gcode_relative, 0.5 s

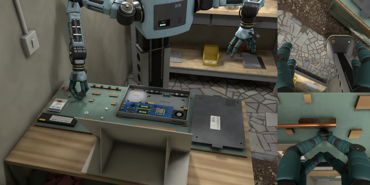R 216 -568 46, 32 -22 -92, 57 83 0, 7, tips 18 -10 131, 19 14 132, -19 5 130, -19 -5 130. L 415 268 219, 0 0 -100, 0 -100 0, 112, tips 19 66 131, 19 -66 131, -19 -66 131, -19 66 131. Base. Camera 1407 -665 925, -75 27 -60, 36 93 -3

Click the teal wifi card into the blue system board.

T1 G91 G1 X55.8 Y55.9 Z18.7 A0.0 B0.0 C0.0 S0.0
T1 M100 (thumb) 0.5 -6.1 3.4
T1 M100 (index) 0.0 10.2 5.4
T1 M100 (middle) 0.0 10.6 5.6
T1 M100 (ring) 0.0 -9.8 5.7
T2 G91 G1 X0.1 Y0.0 Z0.0
